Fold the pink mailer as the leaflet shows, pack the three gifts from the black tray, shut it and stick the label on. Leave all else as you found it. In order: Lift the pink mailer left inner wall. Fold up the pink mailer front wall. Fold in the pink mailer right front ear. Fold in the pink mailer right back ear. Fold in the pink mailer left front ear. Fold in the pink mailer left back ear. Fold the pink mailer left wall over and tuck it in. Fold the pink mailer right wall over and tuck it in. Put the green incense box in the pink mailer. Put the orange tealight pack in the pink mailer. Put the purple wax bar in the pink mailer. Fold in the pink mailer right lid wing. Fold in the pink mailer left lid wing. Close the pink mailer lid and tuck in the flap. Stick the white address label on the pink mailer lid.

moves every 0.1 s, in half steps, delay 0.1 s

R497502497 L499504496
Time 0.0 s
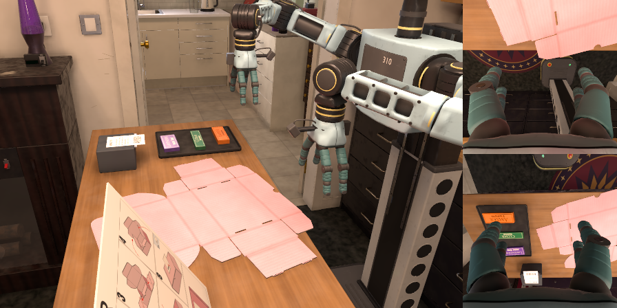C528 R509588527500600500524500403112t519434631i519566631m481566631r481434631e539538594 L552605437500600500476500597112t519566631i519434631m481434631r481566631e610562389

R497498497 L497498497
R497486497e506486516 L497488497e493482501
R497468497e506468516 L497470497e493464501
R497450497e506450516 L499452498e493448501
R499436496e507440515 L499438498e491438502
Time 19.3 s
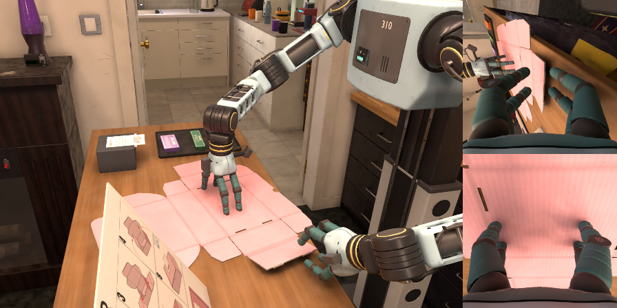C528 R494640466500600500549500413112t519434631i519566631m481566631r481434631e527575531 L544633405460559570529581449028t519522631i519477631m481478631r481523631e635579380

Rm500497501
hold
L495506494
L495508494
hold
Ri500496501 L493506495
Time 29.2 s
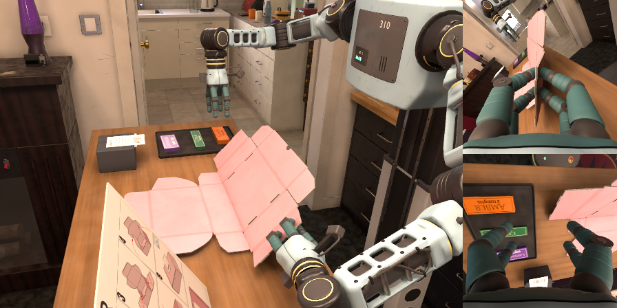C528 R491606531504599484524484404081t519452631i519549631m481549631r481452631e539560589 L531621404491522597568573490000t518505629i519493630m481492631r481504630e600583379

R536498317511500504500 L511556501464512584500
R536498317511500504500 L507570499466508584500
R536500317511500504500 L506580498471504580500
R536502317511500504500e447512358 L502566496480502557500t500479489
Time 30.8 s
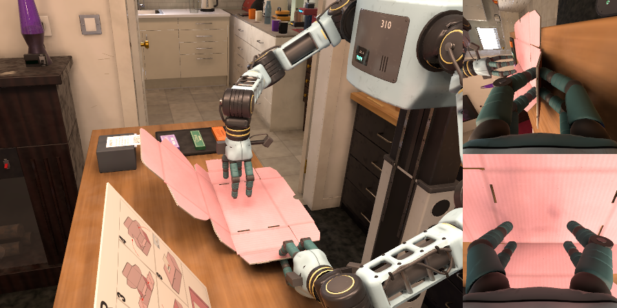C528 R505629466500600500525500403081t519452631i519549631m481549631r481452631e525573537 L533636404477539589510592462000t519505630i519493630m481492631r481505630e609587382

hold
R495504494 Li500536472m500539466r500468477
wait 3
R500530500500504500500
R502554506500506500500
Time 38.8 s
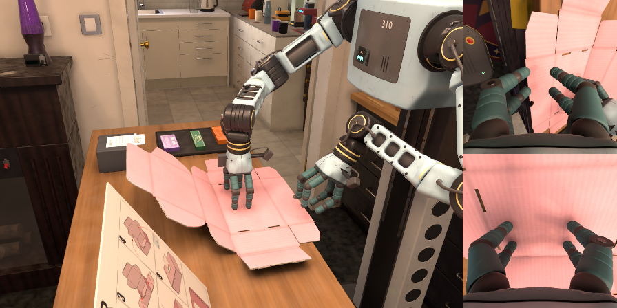C528 R505639467500600500522500403082t519451631i519549631m481548631r481452631e527577537 L550632449448585488417447481029t519523631i519477631m481477631r481523631e607588384

Rm500504500
hold
Rr500502500
L495508497t500505499i500495500m500495500r500504500
L491530502500498500500t500507499i500493500m500493500r500507500
Rr500501501 L482558507500496500500t500506500
Rm500505500 L475566505i500496500
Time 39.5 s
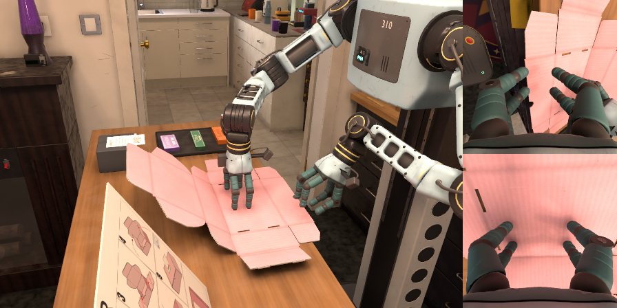C528 R505639467500600500522500403081t518451631i519549631m481548631r481453631e527577536 L550633449448585488418447481037t519527631i519474631m481474631r481526631e607588384

L467556499
Rr500500501 L465532493
Ri500498501r500499500 L462512490502500499500
Rt501501500 L471490491
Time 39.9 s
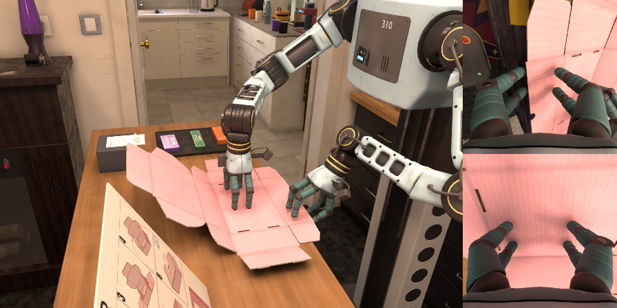C528 R505639467499600500522500402081t518451631i519549631m481548631r481453631e527577536 L545642450448585487418447479043t519530631i519470631m481470631r481530631e605590387

L477472491
L479452491502500496500
Rr500499500 L472440489502500493500
Rt500502500 L460438487502500490500i500503500e471504512
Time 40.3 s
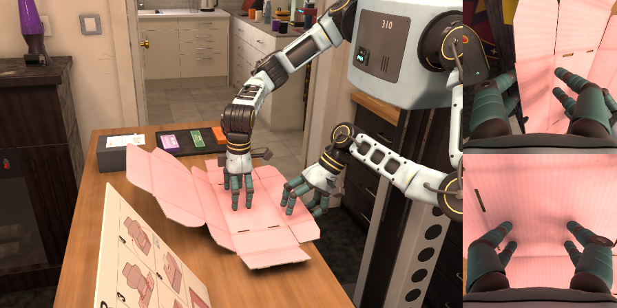C528 R505639467500600500522500402081t519451631i519548631m481551631r481452631e527577536 L542637449449585487417448479046t519530631i519467631m481467631r481530631e603590386

Rm500498499 L449442486502500487500m500504500
L440454483502500487500i500505500m500505500
Rm500497500 L431464480502500487500i500506500m500506500
Rr500499501 L425480477504500489500i500507499m500507499
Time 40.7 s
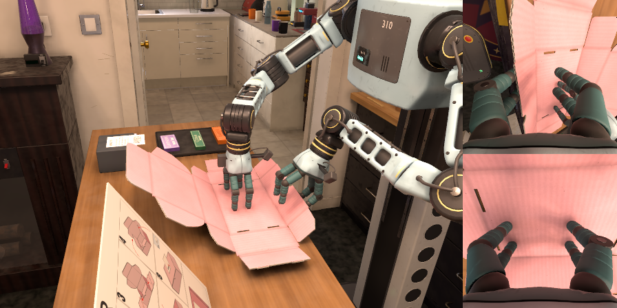C528 R505639467500600500522500402081t519451631i519548631m481550631r481452631e527577537 L537629448454588488414453479047t519530631i519466632m481466631r481530631e598589387

L422494477504500489500i500508499m500508499
Rr500498501 L427508479504500489500i500508499m500508499
L433516481504500489500i500507499m500507499
Rt500503501i500499500 L447518484i500507499m500507499
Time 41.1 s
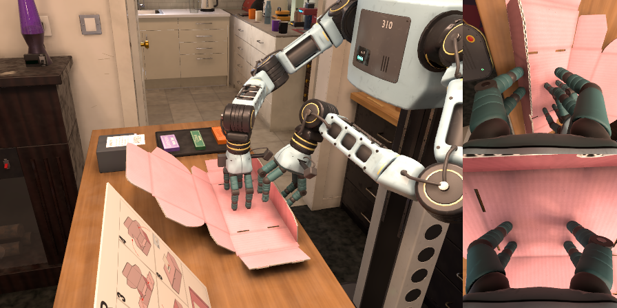C528 R505639467500600500522500402081t519451631i519548631m481549631r481452631e527577537 L525626445461592490411460478045t519530631i519469631m481469631r481530631e590588389

L460516487502498496500
Li500507499
L489508493
Rr500498500 L510498499502500493500m500505500
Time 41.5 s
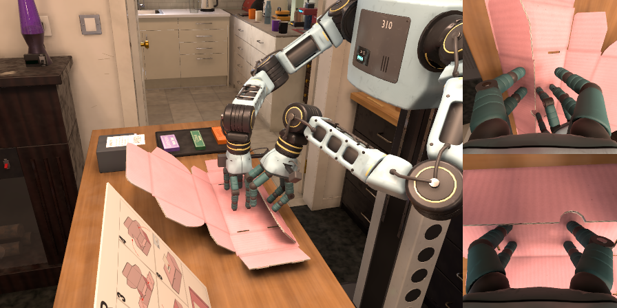C528 R505639467499600500522500402081t519451631i519548631m481549631r481452631e527577536 L520628444464593491410463477042t519530631i519471631m481471631r481530631e588588390

L534490505502500487500
Rr500497500 L553490510504500486500i500503500m500503500
Ri500500501 L564500514503502492500i500501500m500501500
L557516512515508505500i500499500m500499500
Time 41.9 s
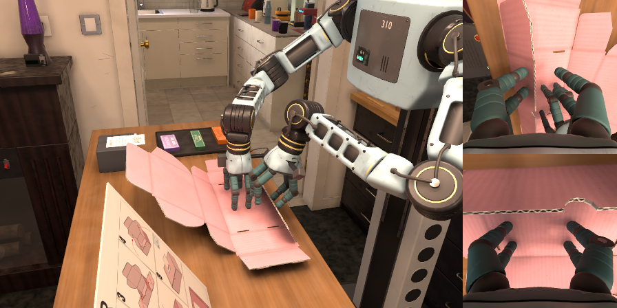C528 R505639467500600500522500402081t519451631i519548631m481549631r481452631e527577536 L526626445469595493408468476039t519530631i519475630m481475631r481530631e590588389

L545528509528514518500i500498500m500498500
L534532505542520527500i500497500m500497500
L529534504549524532500i500497501m500497501
Rm500499500 L529534504551526535500
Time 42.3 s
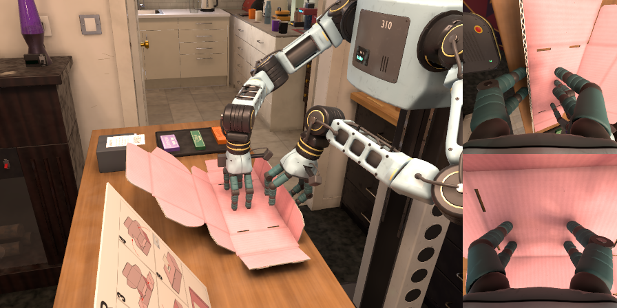C528 R505639467500600500522500402081t519451631i519548631m481549631r481452631e527577536 L533630447460591509410463478041t519530631i519473630m481472631r481530631e604584380

L528532505551526535500i500498500m500498500
Rr500496500 L521524503539520527500i500499500
hold
hold
